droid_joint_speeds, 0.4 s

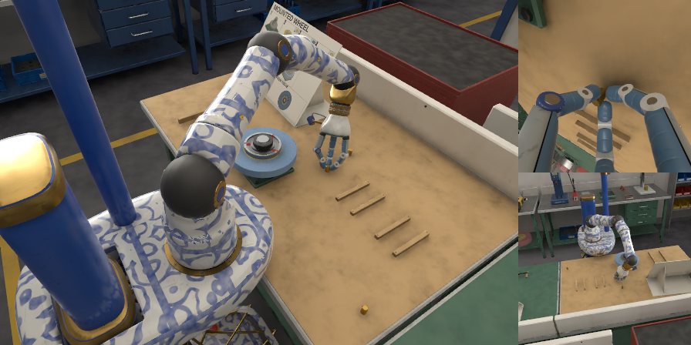R joints -37 68 -31 65 17 80 26, 518 128 23, -38 -33 -87, 90 -33 -27, 10, tips 0 -14 146, 9 5 146, -12 7 147. Torso joints 589. Base. Camera -72 -432 759, 38 61 -70, 85 -53 0

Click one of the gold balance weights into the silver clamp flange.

[0.01, 0.03, 0.01, -0.01, 0.01, -0.03, 0.00, 1.00, 0.000, 0.004, -0.001, -0.007, -0.003, -0.003, 0.007, -0.005, -0.002, 0.000, 0.000, 0.000, 0.000]
